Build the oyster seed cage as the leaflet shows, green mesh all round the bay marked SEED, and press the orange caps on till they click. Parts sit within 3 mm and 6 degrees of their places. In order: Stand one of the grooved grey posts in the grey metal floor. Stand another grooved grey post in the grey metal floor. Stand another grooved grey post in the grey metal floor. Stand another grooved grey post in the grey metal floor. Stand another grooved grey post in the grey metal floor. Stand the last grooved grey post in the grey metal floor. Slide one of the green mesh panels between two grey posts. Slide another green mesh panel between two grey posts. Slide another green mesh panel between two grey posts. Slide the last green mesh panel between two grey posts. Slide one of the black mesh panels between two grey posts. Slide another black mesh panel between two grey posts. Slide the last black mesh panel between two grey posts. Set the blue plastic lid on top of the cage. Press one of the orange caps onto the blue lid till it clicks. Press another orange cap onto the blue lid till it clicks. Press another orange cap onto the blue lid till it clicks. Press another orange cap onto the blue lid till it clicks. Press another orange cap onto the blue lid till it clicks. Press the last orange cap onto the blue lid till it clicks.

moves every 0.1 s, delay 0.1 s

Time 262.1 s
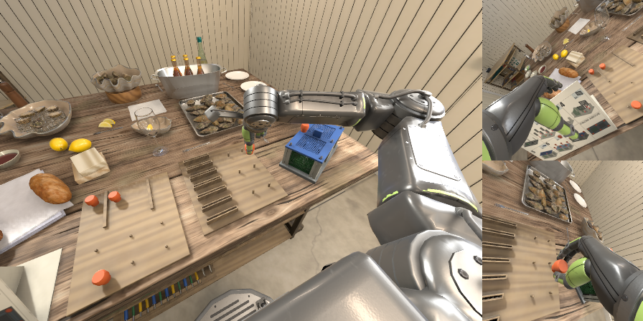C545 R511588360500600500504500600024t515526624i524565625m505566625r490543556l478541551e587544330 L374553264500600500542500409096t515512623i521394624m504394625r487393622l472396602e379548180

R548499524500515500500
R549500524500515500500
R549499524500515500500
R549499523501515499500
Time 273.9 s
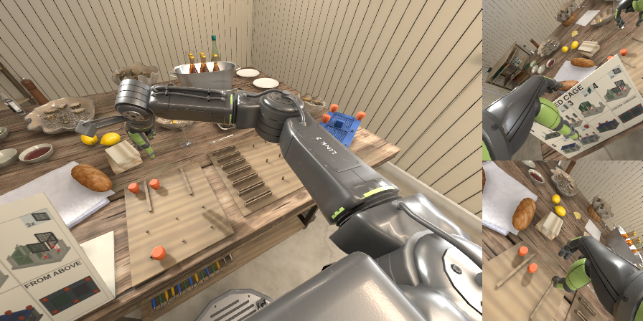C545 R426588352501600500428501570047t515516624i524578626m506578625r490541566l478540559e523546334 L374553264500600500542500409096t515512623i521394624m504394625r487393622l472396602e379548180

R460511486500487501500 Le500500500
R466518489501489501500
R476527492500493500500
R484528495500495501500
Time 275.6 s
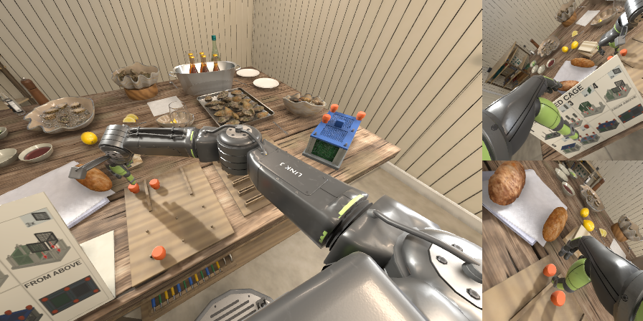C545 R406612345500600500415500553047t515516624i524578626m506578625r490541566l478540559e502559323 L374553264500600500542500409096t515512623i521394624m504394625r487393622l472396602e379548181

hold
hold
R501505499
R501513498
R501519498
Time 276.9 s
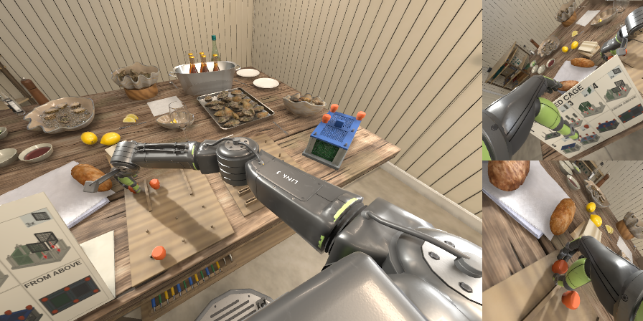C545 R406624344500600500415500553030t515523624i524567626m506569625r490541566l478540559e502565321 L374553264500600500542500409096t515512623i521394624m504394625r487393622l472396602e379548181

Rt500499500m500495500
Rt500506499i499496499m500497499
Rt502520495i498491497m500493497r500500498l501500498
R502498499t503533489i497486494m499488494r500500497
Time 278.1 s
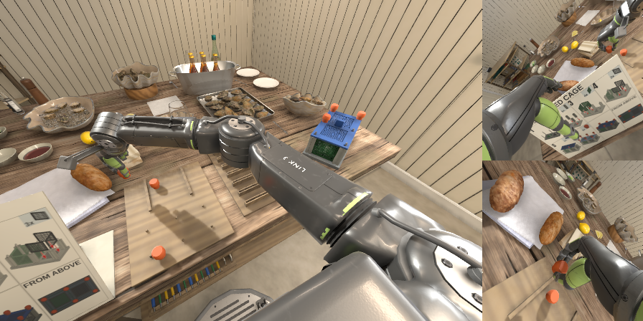C545 R406601344500600500415500553023t515526624i523563625m505565625r490541560l479540554e503553324 L374552264500600500542500409096t515512623i521394624m504394625r487393622l472396602e379548181

R520471505499506500500
R531483508500509500500r500501498l500501498
R543492512500511500500
R550497513500513500500e541495520
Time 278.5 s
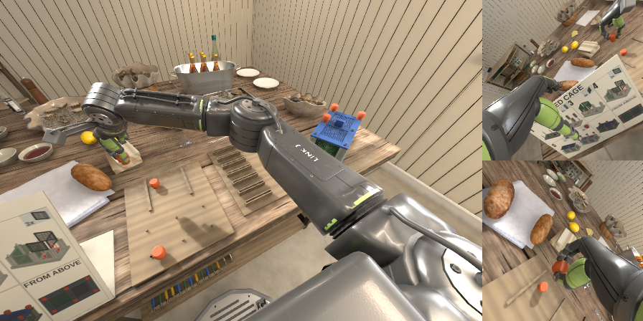C545 R414588347500600500419500559023t515526624i523563625m505565625r490542558l478541552e511546328 L374552264500600500542500409096t515512623i521394624m504394625r487393622l472396602e379548181

R552499514500514500500e541494517
R552499514500515500500e539495513
R552500513500515500500 Le500501499
R552499513500514500500
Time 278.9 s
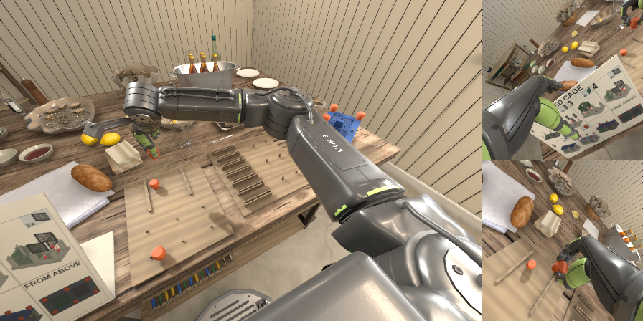C545 R436587353500600501434499575023t515526624i523563625m505565625r490542556l478542551e529544336 L374553264500600500542500409096t515512623i521394624m504394625r487393622l472396602e379548180

R552498514500514500500
R553501515499515499500
R553499515499515500500t502533487r500501499
R552499514500514500500
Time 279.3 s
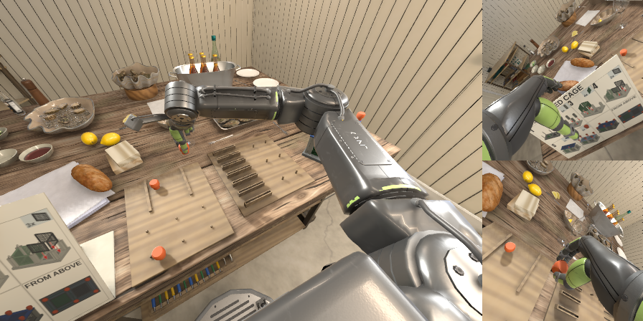C545 R459588359500600501452499588023t515526624i523563625m505565625r490542556l478542551e547545339 L374553264500600500542500409096t515512623i521394624m504394625r487393622l472396602e379548180

R552499513500514499500
R552499513500514499500e536499495
R552499514500514500500e536499493
R553499514500515500500e536499491
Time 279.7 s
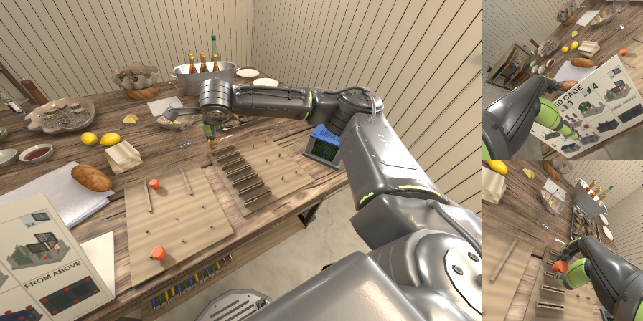C545 R481588365500600501472499596023t515526624i523563625m505565625r490543556l478542551e564545338 L374553264500600500542500409096t515512623i521394624m504394625r487393622l472396602e379548180

R553499514500515500500e536500489
R552499514500514500500e533502488
R552499514500514500500e533500486
R552499514500514500500
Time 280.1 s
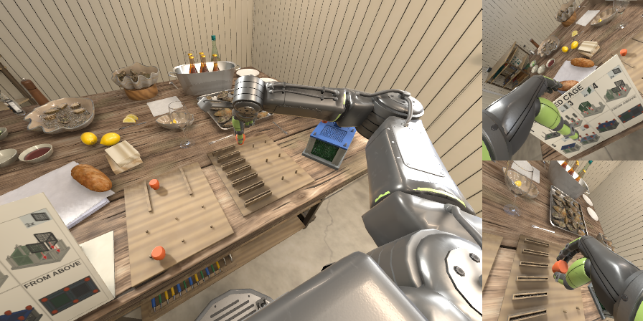C545 R504588372500600501494499600023t515526624i523563625m505565625r490543556l478542551e581546333 L374553264500600500542500409096t515512623i521394624m504394625r487393622l472396602e379548180

R553499514500515499500
R553499514500515499500
R552499514500514500500
R552499514501514500500
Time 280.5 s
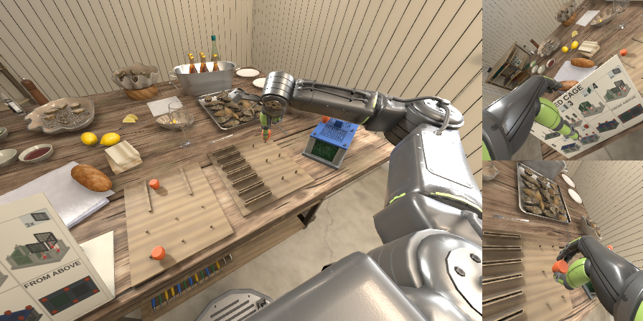C545 R527588378501600501517499599023t515526624i523563625m505565625r490543556l478542551e593546326 L374553264500600500542500409096t515512623i521394624m504394625r487393622l472396602e379548180

R552499514501515500500
R552500514500515500500
R551500514500514500500e516499485
R551499514500514499500t501533487e514499487
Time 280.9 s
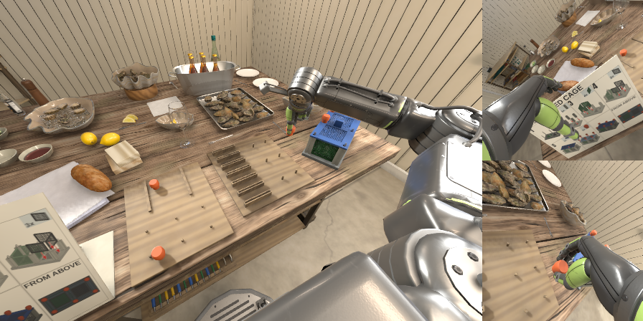C545 R549588385501600501538499592023t515526624i523563625m505565625r490543556l478542551e603548319 L374553264500600500542500409096t515512623i521394624m504394625r487393622l472396602e379548180

R552499514500515499500e511501489
R551499513500515500500e509500490
R551499513501514500500
R551499514501514500500
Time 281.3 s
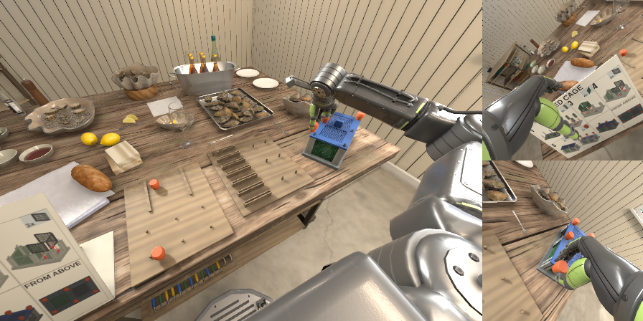C545 R572588391501600501558499582023t513526624i523562625m505565625r490543556l478542551e608548314 L374553264500600500542500409096t515512623i521394624m504394625r487393622l472396602e379548180

R551500514500514500500
R551499514500514499500
R550499513501514499500
R547500512501514499500t505533488
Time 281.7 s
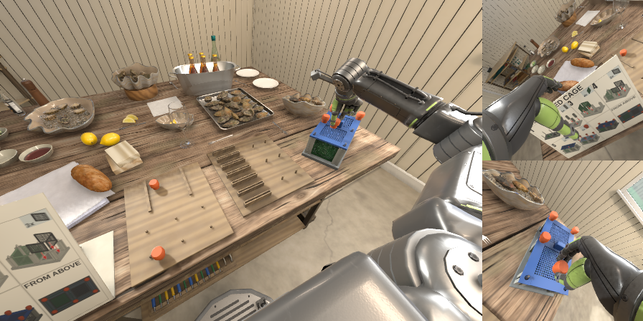C545 R595588398501600501574499567023t513526624i523562625m505565625r490543556l478542551e610548312 L374553264500600500542500409096t515512623i521394624m504394625r487393622l472396602e379548180

R543502512501513499500
R538503511501511500500
R528506508500508500500
R518508504500505499500
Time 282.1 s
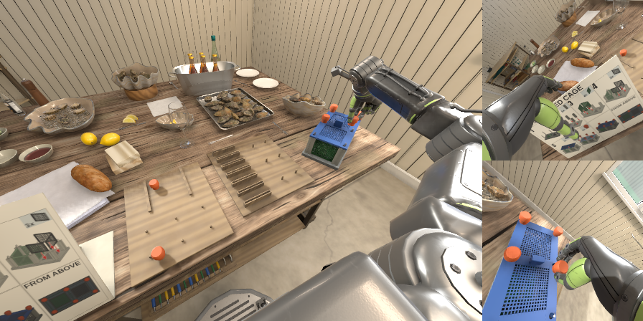C545 R614589403502600501586498552023t513526624i523562625m505565625r490543556l478542551e607549315 L374553264500600500542500409096t515512623i521394624m504394625r487393622l472396602e378548180

R508505502
R502501500e499497500
hold
hold
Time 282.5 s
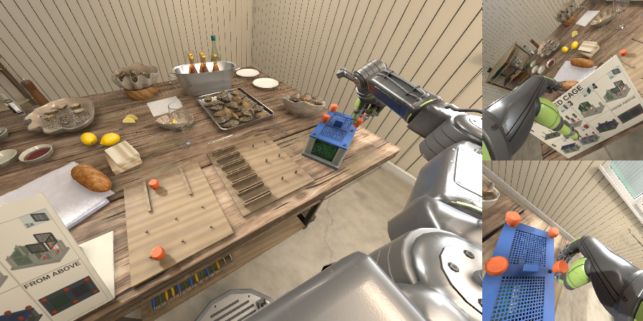C545 R619592404502600501588498548023t513526624i523562625m505565625r490543556l478542551e606549316 L374553264500600500542500409096t515512623i521394624m504394625r487393622l472396602e378548180

R500504501499500500500
R501510502498500501500
R500512501
R500511500
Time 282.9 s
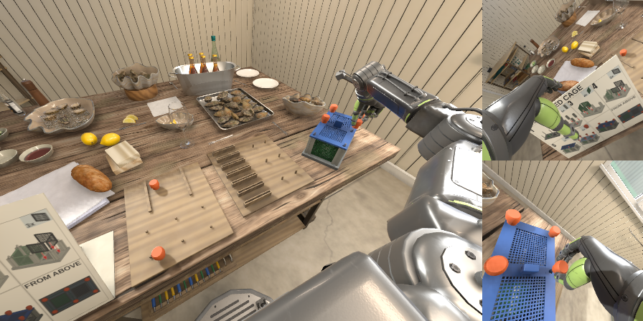C545 R619594405502600499588499548023t513526624i523562625m505565625r490543556l478542551e605549317 L374553264500600500542500409096t515512623i521394624m504394625r487393622l472396602e379548180

R500506499
hold
hold
hold
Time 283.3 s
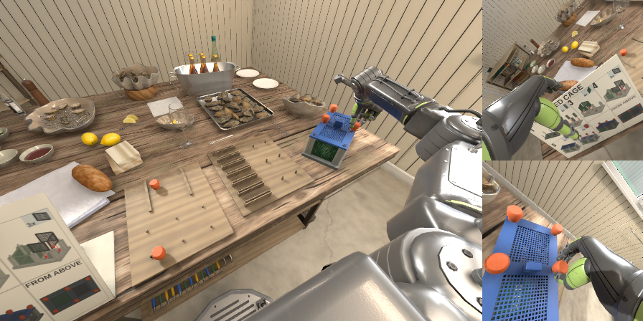C545 R619597405501600499588499548023t514526624i523562625m505565625r490543556l478542551e605550317 L374553264500600500542500409096t515512623i521394624m504394625r487393622l472396602e379548180

R502505499t505537484i497481493m500482492
R501510499t505540482i497479492m500481491
R501513500t506541482
R502517500m501480491
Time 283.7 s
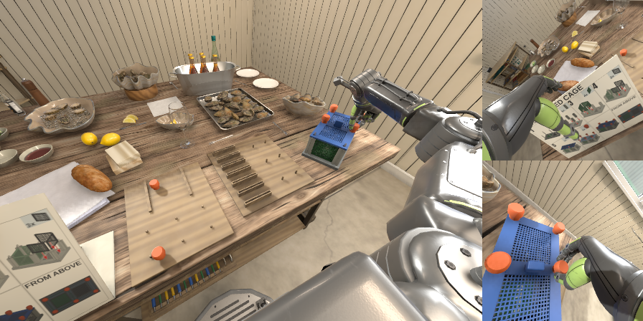C545 R619599405501600500588499548023t514526624i523562625m505565625r490543556l478542551e606551317 L374553264500600500542500409096t515512623i521394624m504394625r487393622l472396602e379548180

R502518500t506540482i497478491
Rm500480491
hold
hold
